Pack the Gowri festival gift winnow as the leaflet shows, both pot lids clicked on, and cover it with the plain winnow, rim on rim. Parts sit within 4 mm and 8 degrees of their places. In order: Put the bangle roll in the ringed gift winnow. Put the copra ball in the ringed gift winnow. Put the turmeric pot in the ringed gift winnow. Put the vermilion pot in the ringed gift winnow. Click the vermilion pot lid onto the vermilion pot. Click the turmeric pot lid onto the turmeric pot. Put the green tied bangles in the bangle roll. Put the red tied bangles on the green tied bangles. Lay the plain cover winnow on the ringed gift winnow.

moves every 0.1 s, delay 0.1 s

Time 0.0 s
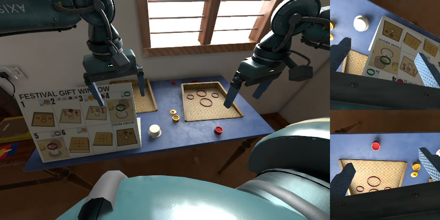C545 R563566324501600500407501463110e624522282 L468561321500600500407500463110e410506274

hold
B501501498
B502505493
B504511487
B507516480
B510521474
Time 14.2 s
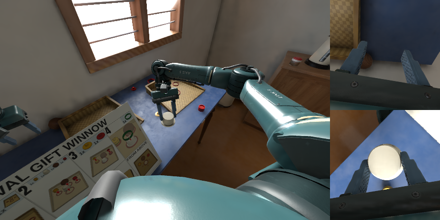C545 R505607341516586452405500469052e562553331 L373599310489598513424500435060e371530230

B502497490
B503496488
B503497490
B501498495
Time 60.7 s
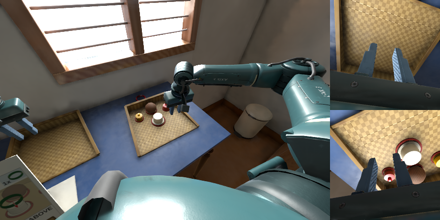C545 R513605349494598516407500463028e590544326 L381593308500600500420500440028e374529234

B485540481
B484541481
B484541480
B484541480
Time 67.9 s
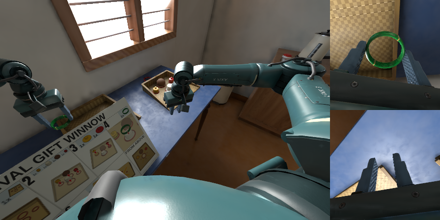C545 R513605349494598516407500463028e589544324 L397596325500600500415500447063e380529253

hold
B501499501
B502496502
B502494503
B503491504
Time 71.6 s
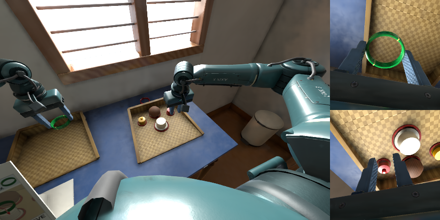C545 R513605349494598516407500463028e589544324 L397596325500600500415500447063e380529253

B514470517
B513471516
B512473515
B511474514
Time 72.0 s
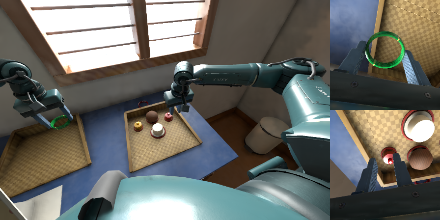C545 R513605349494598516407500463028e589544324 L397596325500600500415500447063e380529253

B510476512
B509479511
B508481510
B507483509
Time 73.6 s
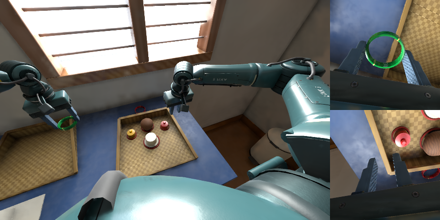C545 R513605349494598516407500463028e589544324 L406598326500600500413500451063e382530256

R499500500 L552512500500508500500
L552511501500508500500
L552511501500507500500e521500523
L552512501500507499500
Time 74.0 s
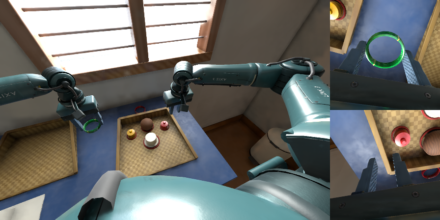C545 R512605349494598516407500463028e589544324 L428603326500600500408500461063e388532264

L552512501500507499500
L551512501500507500500
L551511501500507500500
L552512501500507500500
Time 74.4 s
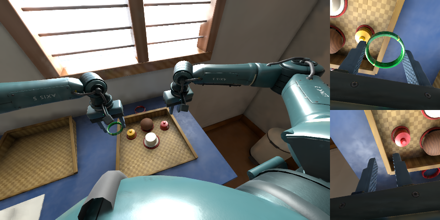C545 R512605349494598516407500463028e589544324 L450608327500600500404500471063e399533275

L552513501500507500500
L551514501500508500500
L549517501500507500500
L544518501500506499500
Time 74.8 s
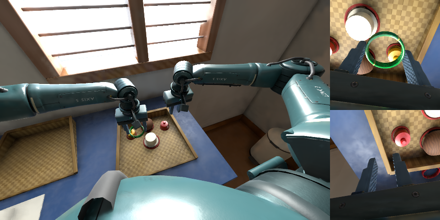C545 R512605349494598516407500463028e589544324 L472614327500600500402500482063e415538284

L527512500
L509504500501501500500
hold
L500500500
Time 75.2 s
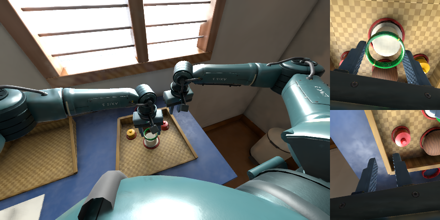C545 R512605349494598516407500463028e589544324 L484619328500600500401500487063e424542288

hold
L499503500498500499500
L497507499497500498500
L497511499
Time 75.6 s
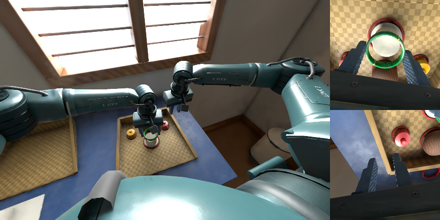C545 R512605349494598516407500463028e589544324 L484620328501600499401501487063e424542288

L499513500499500500500
L500516500
L501519500
L500519500
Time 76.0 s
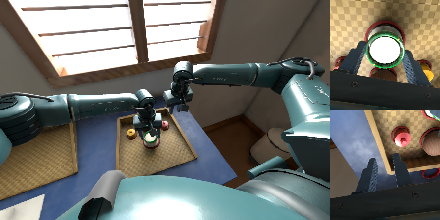C545 R512605349494598516407500463028e589544324 L484626327501600497401501487063e425546288

L500515500500500500513
L500508500
hold
hold
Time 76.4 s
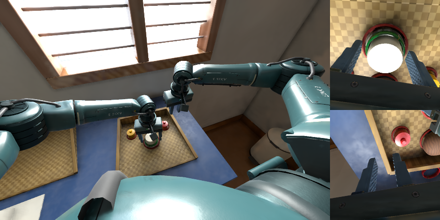C545 R512605349494598516407500463028e589544324 L484631327501600497401501487076e426549288

L500498500
L499488500
L496475500
L487463500502496500500e481473496
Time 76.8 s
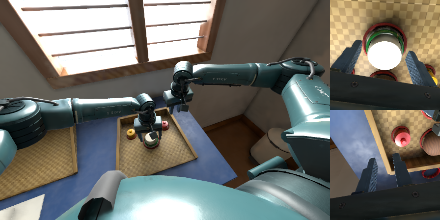C545 R512605349494598516407500463028e589544324 L483628327501600497401501487076e426548288

R497501502500500500515 L476459500504492501500
R480504511502500501500 L463465499505490501500
R461507521503500501525 L454475499505489501500
R451509526504500502500 L449482499505489502500
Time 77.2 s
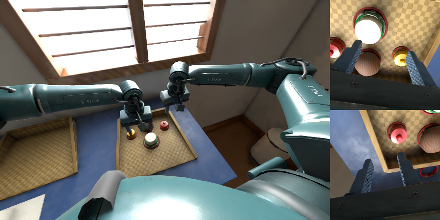C545 R507607353493598518407500463047e585545326 L471613327500600503403501476076e415537284

R450509527505500502522 L448485499505489502500
R451509527505500502500 L448486499505488502500
R450509527505500502521 L447486499505488503500
R450510526505500502500 L446486499505489503500
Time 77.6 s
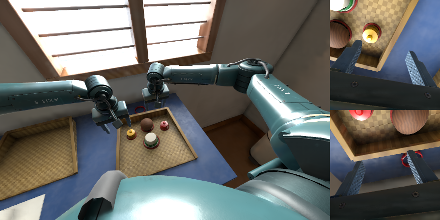C545 R486610364491597524407500463077e566548332 L449606327496599511409501459076e399531274

R452513526505499503513 L447486498505489503500e474488472
R457522523505499502500 L447486499505488503500
R465529519504500502500 L447486499505488504500
R480521511 L447486498504489504500
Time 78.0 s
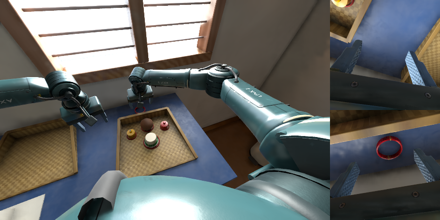C545 R467618374488595530408501462095e544552332 L426600326490598518417501444076e387527262

R494508505502500501500 L447485498504489504500
L447485499504488504500
L446487499504488504500
L447492498504489504500e490497479
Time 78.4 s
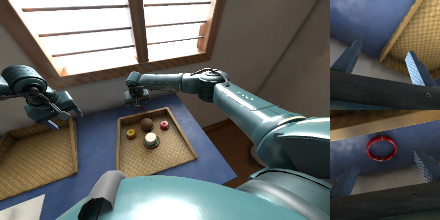C545 R463621376487594532407500462095e538555330 L403594325481596521427500431076e379525250

L451497498504490504500
L470499499
L489501500
L499500500500500501500
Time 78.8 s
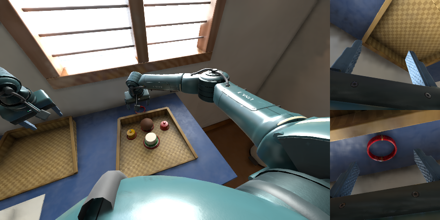C545 R463621376487594532407500462095e538555330 L387592324475594522435501424076e376525243

hold
L501500500
hold
hold
hold
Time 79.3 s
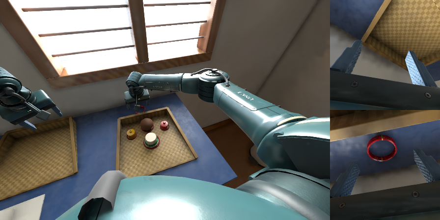C545 R463621376487594532407500462095e538555330 L387592324474594522436500424076e376525243

L501501500
hold
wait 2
R501509505
R502518510500500500487
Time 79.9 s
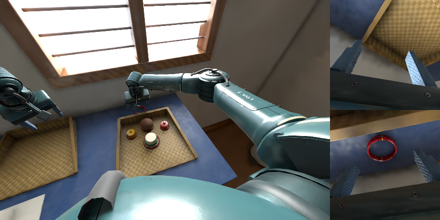C545 R463621376487594532407500462095e538555330 L387593324474594522435500424076e376525243

R500523511
R498521509
R497517505500500500500
R499513504500500500479
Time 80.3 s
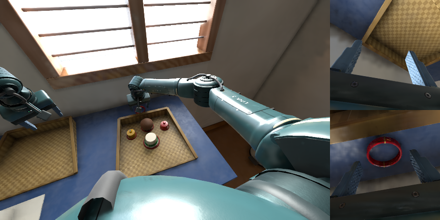C545 R463630381487594532408500462082e534559328 L387593324474594522435500424076e376525243

R499508503
R500504502
R499501500
hold
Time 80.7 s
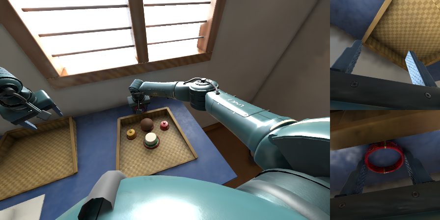C545 R463633382487594532408500462063e532561327 L387593324474594522435500424076e376525243

R500501500500500500497
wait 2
R500499500
R500489500
R500476500
R501462498 L500499500
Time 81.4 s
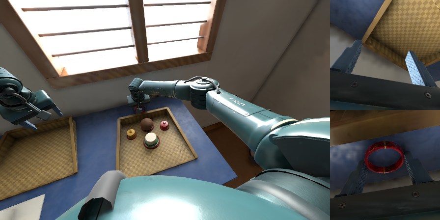C545 R463630382487594532408500462063e532560327 L387593324474594522435500424076e376525243

R502455495
R506457484
R511465472
R516478463
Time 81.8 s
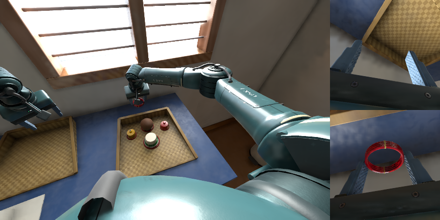C545 R465613377487594532407500462063e539551331 L387592324474594522435500424076e376525243

R517490457
R518498454500500499500
R519501453
R519501453
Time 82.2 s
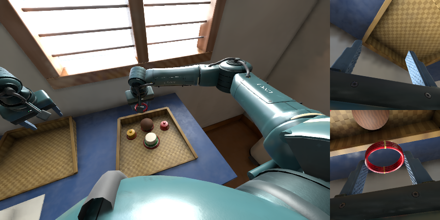C545 R472608358487594532407500462063e552548333 L387592324474594522435500424076e376525243

R519502453
R518505453
R518509454
R515521462500500499500
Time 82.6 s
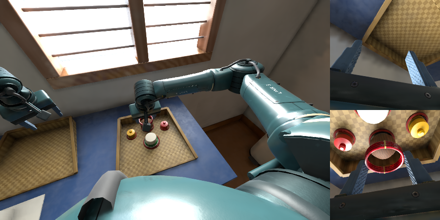C545 R480609339487594532407500462063e560548332 L387592324474594522435500424076e376525243

R511530472
R506523484
hold
hold
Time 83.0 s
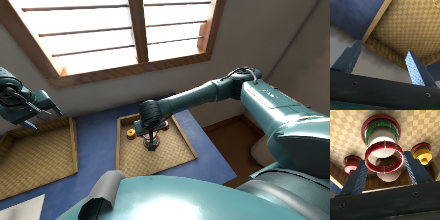C545 R484618328487594532407500462063e562554331 L387592324474594522435500424076e376525243

hold
R500504499
R501508498
R501512499
R501514500
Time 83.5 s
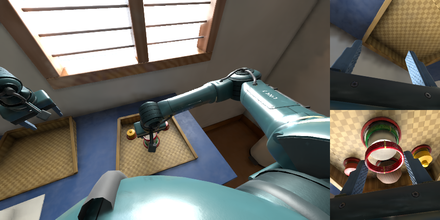C545 R484620328487594532408500462063e562554331 L387592324474594522435500424076e376525243

R500514500
R500512500
R500510500
R500508500500500500513
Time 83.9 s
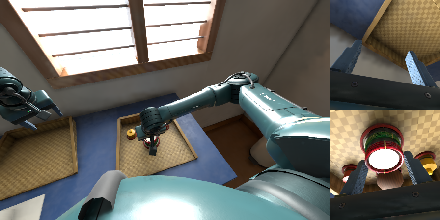C545 R484625328487594532408500462063e561557330 L387592324474594522435500424076e376525243

hold
R500501500
hold
R500498500
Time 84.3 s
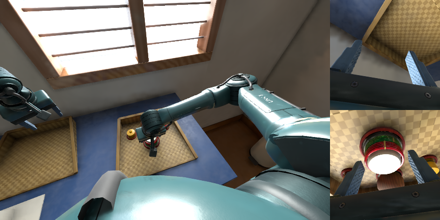C545 R484627328487594532408500462076e561558330 L387592324474594522435500424076e376525243

R502489501
R504479503
R512470509498500500500
R520466515496500499500
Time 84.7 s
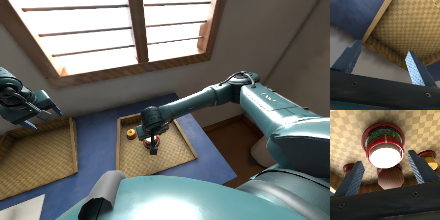C545 R485623328487594532408500462076e563556331 L387592324474594522435500424076e376525243

R527468520495500498500
R531475523494500497500
R534480526494500497500
R536484527494500498500
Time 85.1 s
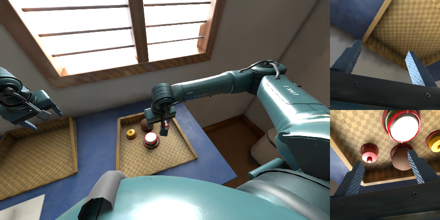C545 R496610336490596525407500462076e575547329 L387592324474594522435500424076e376525243

R536490527494500498500
R534495526495501498500
R521498516497501498500
R507500506499500499500
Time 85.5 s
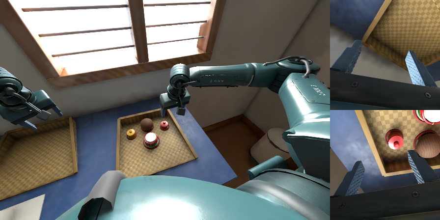C545 R511605348493598517407500463076e588543325 L387592324474594522435500424076e376525243

hold
hold
hold
B500501499
B499503498
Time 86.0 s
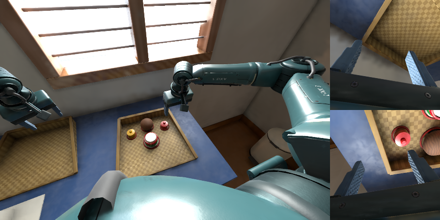C545 R512605349494598516407500463076e589543324 L387592324474594522435500424076e376525243

B497506497
B496509496
R500499499 B495512494
B494514492
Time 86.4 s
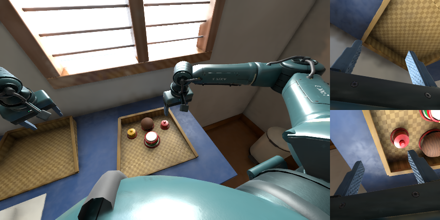C545 R512605349494598516407500463076e589543324 L387592324474594522435500424076e376525243

B493516491
B492519490
B491521489
R500500500 B490523487
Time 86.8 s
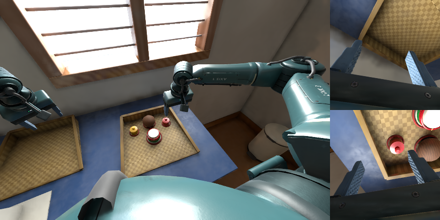C545 R512605349494598516407500463076e589543324 L387592324474594522435500424076e376525243

B489525486
B489527485
B488529484
B487531483
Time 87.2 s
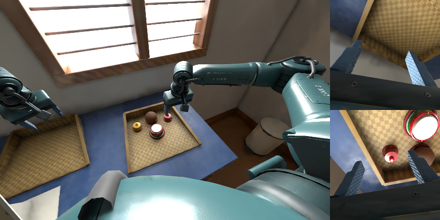C545 R513605349494598516407500463076e589543324 L387592324474594522435500424076e376525243

B486533483
B486535482
B485536481
B485537480
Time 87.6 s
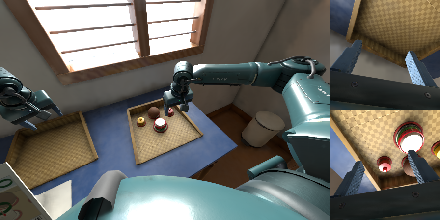C545 R513605349494598516407500463076e589543324 L387592324474594522436500424076e376525243

B484538479
B484539479
B484540478
B484540478
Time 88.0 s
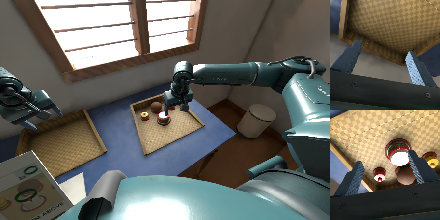C545 R513605349494598516407500463076e589543324 L387592324474594522436500424076e376525243

B483541478
B483541478
B483541478
B483541478
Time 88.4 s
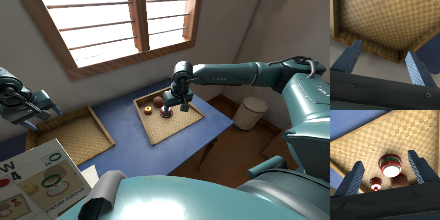C545 R513605349494598516407500463076e589543324 L387592324474594522435500424076e376525243

B483541478
B483541478
B483540478
B484539479
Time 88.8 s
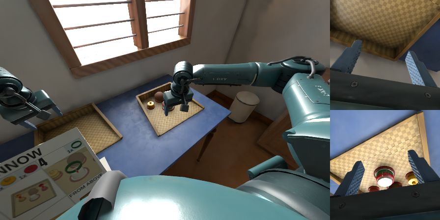C545 R513605349494598516407500463076e589543324 L387592324474594522435500424076e376525243

B484538479
B485538480
B485537480
B486535481
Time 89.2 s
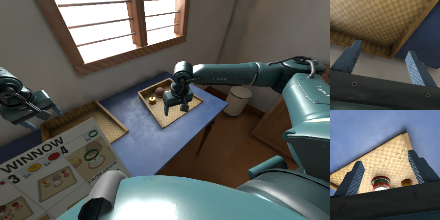C545 R513605349494598516407500463076e589543324 L387592324474594522435500424076e376525243

B486533482
B487531483
B487530484
B488528485
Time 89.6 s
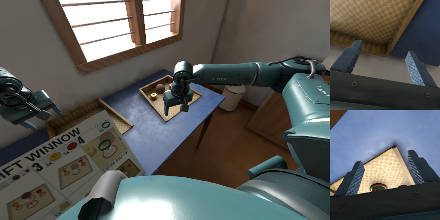C545 R513605349494598516407500463076e589543324 L387592324474594522435500424076e376525243

B489527486
B490524487
B491522488
B492520489
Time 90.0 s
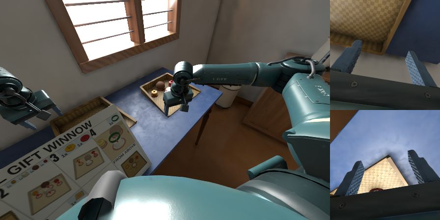C545 R513605349494598516407500463076e589543324 L387592324474594522435500424076e376525243

B493517490
B493515492
B494512493
B496510495
